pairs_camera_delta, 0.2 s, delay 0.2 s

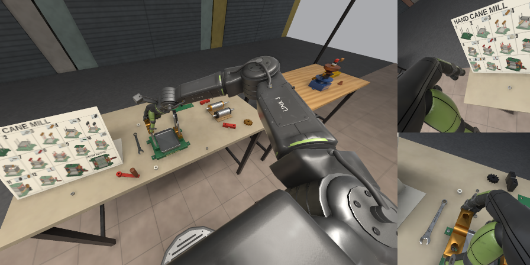R -237 -38 632, -37 77 51, -47 -63 61, 77, tips 15 2 124, 24 94 126, 6 94 125, -10 43 56, -22 42 51. L -479 101 266, -1 68 73, 88 35 -31, 96, tips 15 10 123, 24 -103 125, 6 -104 125, -10 -40 66, -21 -40 59. Base. Head -28 47. Camera 1418, 0 -68 -73

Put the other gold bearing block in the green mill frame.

R: position x=+0 y=+20 z=+22 rotation rx=+1.3 ry=-0.9 rz=+0.2 grip=-14 thumb thumb_x=+4 thumb_y=+51 thumb_z=-11 index index_x=-2 index_y=-28 index_z=-1 middle middle_x=+0 middle_y=-25 middle_z=-4 ring ring_x=+0 ring_y=+0 ring_z=+0 little little_x=+1 little_y=+0 little_z=+1 | L: position x=+0 y=+0 z=+0 rotation rx=+0.0 ry=+0.0 rz=+0.0 index index_x=-1 index_y=-1 index_z=-1 middle middle_x=+0 middle_y=-1 middle_z=+0 ring ring_x=+0 ring_y=+0 ring_z=+0 little little_x=+0 little_y=+0 little_z=+0 | base forward=+0 left=+0 turn_left=+0.0
